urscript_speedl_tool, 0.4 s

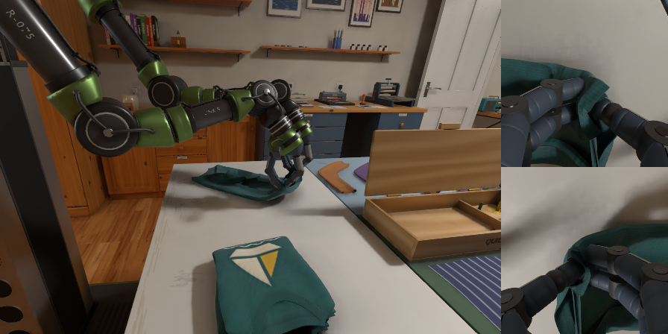R 100 294 620, 3 100 0, -95 3 31, 1, tips 0 -9 143, 12 9 145, -12 9 145. L 151 294 733, 1 100 -3, 84 -3 -55, 0, tips 0 8 143, 12 -8 145, -12 -8 144. Base. Camera 362, 1 37 93, 100 -3 0

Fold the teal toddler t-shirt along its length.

speedl(in_tool([-0.013, 0.061, -0.078, 0.14, -0.02, 0.00]), a=5) # right
rq_move(255) # right
set_thumb([0.000, 0.003, -0.002]) # right
set_index([0.000, 0.000, 0.000]) # right
set_middle([0.000, 0.000, 0.000]) # right
speedl(in_tool([-0.007, -0.060, -0.078, -0.13, -0.02, 0.01]), a=5) # left
rq_move(255) # left
set_thumb([0.000, 0.000, 0.000]) # left
set_index([0.000, 0.000, 0.000]) # left
set_middle([0.000, 0.000, 0.000]) # left
set_base([0.000, 0.000, 0.000])
